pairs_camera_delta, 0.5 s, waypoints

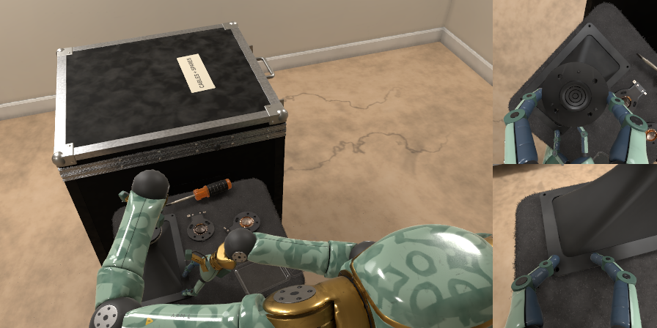R -130 255 985, -69 55 47, -7 -69 72, 33, tips 0 -22 96, 0 22 97. L -213 141 971, -23 56 79, 55 -59 58, 63, tips 0 38 97, 0 -36 97. Camera 1617, -3 -72 -70

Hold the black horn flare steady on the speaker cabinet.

R: position x=+1 y=+3 z=+4 rotation rx=+0.0 ry=-0.2 rz=-0.7 grip=-1 thumb thumb_x=+0 thumb_y=+0 thumb_z=+0 index index_x=+0 index_y=+0 index_z=+0 | L: position x=+0 y=+0 z=+0 rotation rx=-3.6 ry=+10.9 rz=+4.5 grip=-15 thumb thumb_x=+0 thumb_y=-24 thumb_z=-2 index index_x=+0 index_y=+35 index_z=-6
